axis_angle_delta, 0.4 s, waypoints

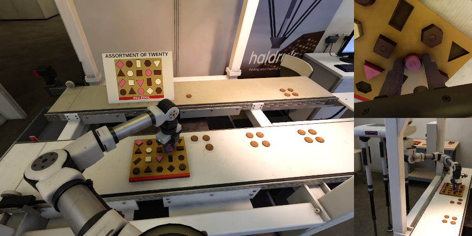R 696 -3 28, -1 0 -100, 72 -69 0, 32. Base. Head -4 42. Camera 253 -6 615, 74 -5 -67, -7 -100 0

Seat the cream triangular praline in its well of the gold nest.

position: 0.0 0.6 2.0; rotation: -0.03 -1.00 0.06 0.1; gripper: 3.6
base: 0.0 0.0 0.0
head: 0.0 0.1
